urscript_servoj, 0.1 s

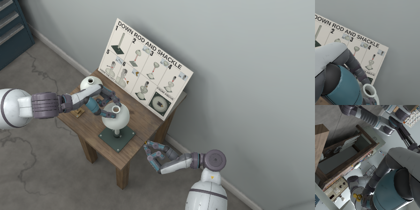R joints 66 44 -40 83 -41 99 -10, 661 -155 218, 9 99 5, -95 10 -29, 0, tips 21 49 153, 25 66 155, 9 56 78. L joints 58 43 -38 129 33 -60 98, 681 27 286, 22 -81 -54, -96 -27 1, 13, tips 21 -34 153, 23 -81 154, 9 -56 79. Torso joints 466. Base. Camera 316 -287 1368, 40 16 -90, 57 -82 11
servoj([1.1466, 0.7626, -0.6949, 1.4449, -0.7221, 1.7260, -0.1828]) # right
rq_move(255) # right
set_thumb([0.021, 0.049, 0.153]) # right
set_index([0.025, 0.066, 0.155]) # right
set_middle([0.009, 0.056, 0.078]) # right
servoj([1.0189, 0.7418, -0.6560, 2.2453, 0.5738, -1.0405, 1.7098]) # left
rq_move(226) # left
set_thumb([0.021, -0.034, 0.153]) # left
set_index([0.023, -0.081, 0.154]) # left
set_middle([0.009, -0.056, 0.079]) # left
set_torso([0.466])
set_base([0.000, 0.000, 0.0000])

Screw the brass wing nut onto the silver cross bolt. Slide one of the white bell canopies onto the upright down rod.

servoj([1.2349, 0.7282, -0.7364, 1.3858, -0.7773, 1.8359, -0.1927]) # right
rq_move(254) # right
set_thumb([0.024, 0.063, 0.148]) # right
set_index([0.027, 0.053, 0.149]) # right
servoj([0.9990, 0.7409, -0.6579, 2.2418, 0.5576, -1.0230, 1.7066]) # left
rq_move(255) # left
set_thumb([0.023, -0.048, 0.149]) # left
set_index([0.025, -0.067, 0.150]) # left
set_middle([0.009, -0.055, 0.080]) # left
set_base([0.000, 0.000, -0.0001])
